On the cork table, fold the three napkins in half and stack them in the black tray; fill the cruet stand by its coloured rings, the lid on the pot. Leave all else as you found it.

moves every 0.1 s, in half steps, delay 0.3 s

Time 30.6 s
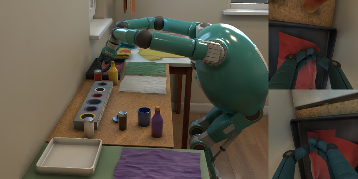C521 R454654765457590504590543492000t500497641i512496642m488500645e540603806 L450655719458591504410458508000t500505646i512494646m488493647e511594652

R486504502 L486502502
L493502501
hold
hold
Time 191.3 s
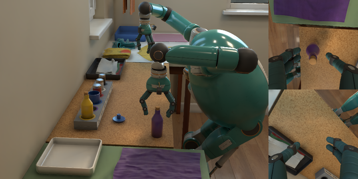C521 R514625725500600500564500423071t500455646i512543647m488543647e551585787 L519640540500600500400500509068t500543645i512458646m488458646e593585532

L500518500
hold
L500502500
hold
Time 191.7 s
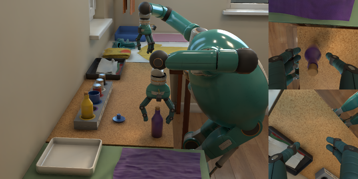C521 R514625725500600500564500423071t500455646i512543647m488543647e551585787 L519646540500600500400500509068t500543645i512458646m488458646e593585532

hold
Lt500495500i500505500m500505500
hold
Lt500495500i500505500m500505500
Lt500495500i500505500m500505500
Lt500495500i500505500m500505500
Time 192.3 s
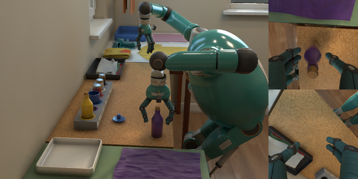C521 R514625725500600500564500423071t500455646i512543647m488543647e551585787 L519646540500600500400500509064t500541645i512460646m488460646e593585532

Lt500495500i500505500m500505500
Lt500495500i500505500m500505500
Lt500495500i500505500m500505500
Lt500495500i500505500m500505500
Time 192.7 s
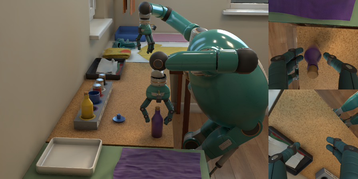C521 R514625725500600500564500423071t500455646i512543647m488543647e551585787 L519646540500600500400500509052t500535645i512466646m488466646e593585532

Lt500495500i500505500m500505500
Lt500495500i500505500m500505500
Lt500499500i500501500m500501500
Lt500492498i500506499m500506499
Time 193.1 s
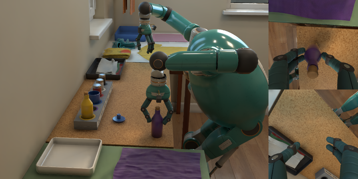C521 R514625725500600500564500423071t500455646i512543647m488543647e551585787 L519646540500600500400500509041t500530645i512471646m488471647e593585532

Lt500484495i500512497m500513497
Lt500478492i500517495m500517495
Li500516495m500517495
Lt500478493i500517495m500518495
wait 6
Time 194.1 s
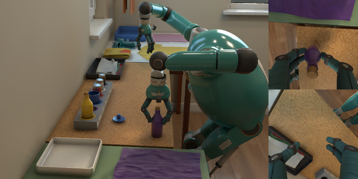C521 R514625725500600500564500423071t500455646i512543647m488543647e551585787 L519646540500600500400500509037t500527645i512474646m488473647e593585532

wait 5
L500488500
L499476502
L496460505
L491450509e486502496
L478454523
L466464535
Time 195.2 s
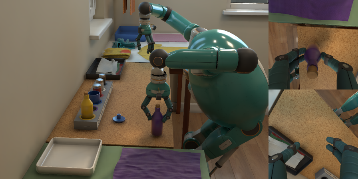C521 R514625725500600500564500423071t500455646i512543647m488543647e551585787 L519643541500600500400500509037t500527645i512474646m488472647e593585532

L459476545501500498500
L456486550
L454490551
L453492548
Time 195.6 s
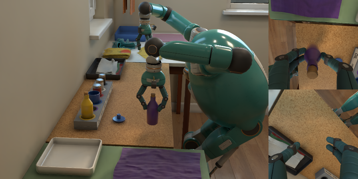C521 R514625725500600500564500423071t500455646i512543647m488543647e551585787 L513634546500600500400500509037t500527645i512474646m488472647e587584531

L451494548
L451494548
L450496545
L446498543
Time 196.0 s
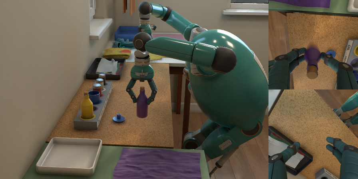C521 R514625725500600500564500423071t500455646i512543647m488543647e551585787 L503632557501600500400501509037t500527645i512474646m488472647e574584530

L444498540
L443498537
L443498537
L443500535
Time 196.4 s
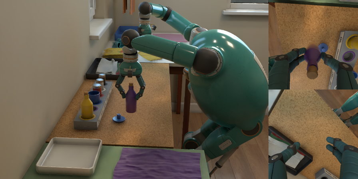C521 R514625725500600500564500423071t500455646i512543647m488543647e551585787 L492632567501600500400501509037t500527645i512474646m488472647e558585531

L441500532
L438498528
L437498525e442508530
L435500520
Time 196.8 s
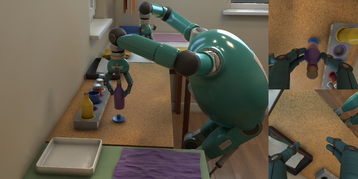C521 R514625725500600500564500423071t500455646i512543647m488543647e551585787 L479632575501600500400501509037t500527645i512474646m488472647e542588535

L433502515
L435506511
L441508507
L448508506
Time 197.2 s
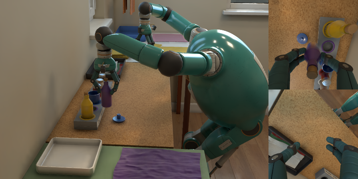C521 R514625725500600500564500423071t500455646i512543647m488543647e551585787 L465632580501600500400501509037t500527645i512474646m488472647e529590542

L460508505
L470506503
L484502501
hold
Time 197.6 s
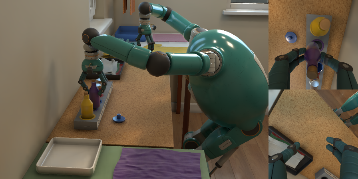C521 R514625725500600500564500423071t500455646i512543647m488543647e551585787 L453634582501600500400501509037t500527645i512474646m488472647e518593550

hold
hold
L500502500
L499506502501500503500
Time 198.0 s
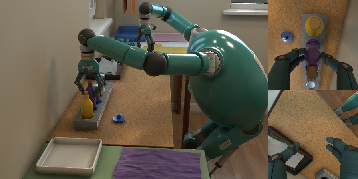C521 R514625725500600500564500423071t500455646i512543647m488543647e551585787 L450634582500600500400500509037t500527645i512474646m488472647e516594552

L499508502
L500508500500500500500
L500510500
L500510500
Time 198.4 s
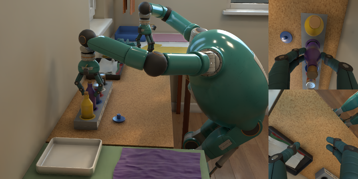C521 R514625725500600500564500423071t500455646i512543647m488543647e551585787 L450635582499600500400499509037t500527645i512474646m488472647e516594552

L500508500
L500508500
L500510500
L500510500
